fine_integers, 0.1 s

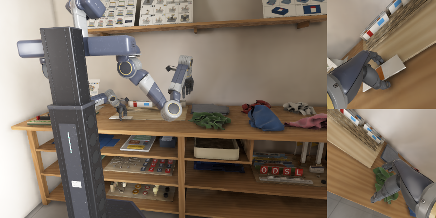R 351 -463 223, 0 0 -100, 100 0 0, 96, tips 15 -12 123, 21 106 124, 4 106 125, -13 107 122, -28 104 102. L 502 19 20, 12 -1 -99, -99 3 -12, 68, tips 15 -4 125, 24 -86 126, 6 -87 125, -10 -41 65, -21 -39 59. Base. Camera -915 -560 477, 95 18 -26, 17 -98 -3
35149,-46261,22267,-22194,-22197,8,9600,1496,-1205,12306,2111,10566,12424,396,10633,12532,-1254,10669,12162,-2814,10436,10223,50179,1942,1991,-21295,21940,-1337,6789,1517,-381,12460,2400,-8626,12550,638,-8714,12494,-1002,-4061,6532,-2119,-3928,5928,0,0,0

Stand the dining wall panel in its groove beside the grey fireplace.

35155,-46257,22275,-22197,-22200,22,9600,1492,-1200,12307,2112,10562,12425,393,10631,12533,-1256,10666,12164,-2815,10434,10224,50402,2317,3321,-21478,22024,-960,6127,1515,-970,12459,2400,-8176,12550,639,-8264,12544,-1008,-4012,6551,-2115,-3933,5909,1,6,4
